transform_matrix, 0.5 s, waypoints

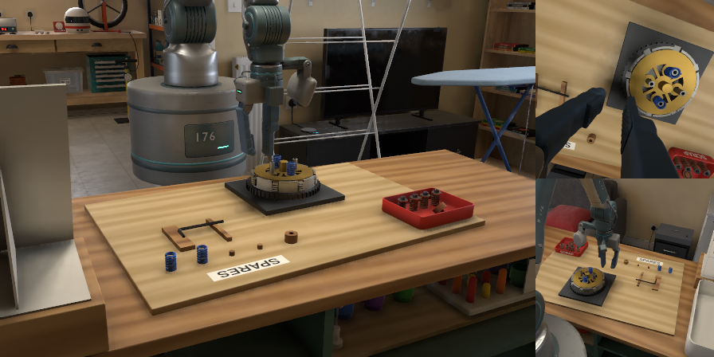R 526 -34 136, 0 0 -100, -1 100 0, 29. Base. Camera 1462 -563 431, -82 47 -32, 49 87 1
matrix: -1.000 -0.007 0.005 0.526 -0.007 1.000 0.002 -0.034 -0.005 0.002 -1.000 0.136; gripper: 0.029
base: 0.000 0.000 0.000

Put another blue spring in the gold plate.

matrix: -1.000 -0.006 0.010 0.651 -0.006 1.000 -0.004 -0.175 -0.010 -0.004 -1.000 0.092
